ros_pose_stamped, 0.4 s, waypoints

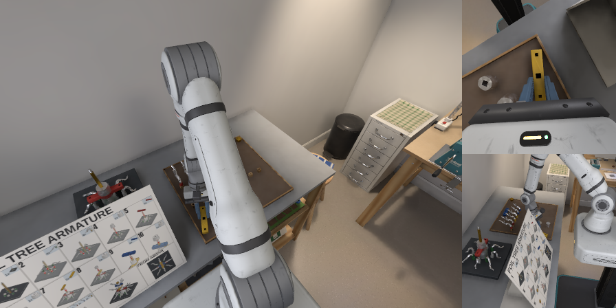R 387 -46 27, -34 16 -93, 42 91 0, 21. Base. Camera -10 104 781, 57 -39 -72, -57 -82 0
pose: {position: {x: 0.3871, y: -0.0459, z: 0.0268}, orientation: {x: -0.210, y: -0.959, z: -0.040, w: 0.189}}
gripper: {position: 0.0214}
base: {forward: 0.0000, left: 0.0000, turn_left: 0.000}

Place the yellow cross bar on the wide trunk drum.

pose: {position: {x: 0.4813, y: 0.0296, z: 0.1243}, orientation: {x: -0.141, y: -0.969, z: -0.026, w: 0.202}}
gripper: {position: 0.0159}
base: {forward: 0.0001, left: 0.0000, turn_left: 0.000}
